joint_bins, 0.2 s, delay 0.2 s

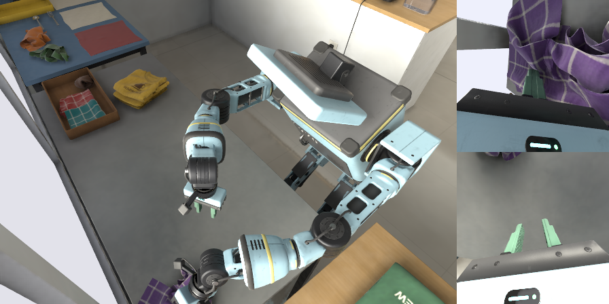R joints 131 2 -84 57 92 -100 23, 608 -6 139, 1 -2 -100, 53 -85 2, 38. L joints 118 10 -90 38 68 -55 -55, 817 168 23, 58 1 -81, -81 0 -58, 0. Torso joints 313. Base. Camera 825 404 954, -38 -52 -76, -81 59 0

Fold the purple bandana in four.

128 128 128 128 128 128 128 87 128 127 128 125 128 129 127 7 128 128 128 128
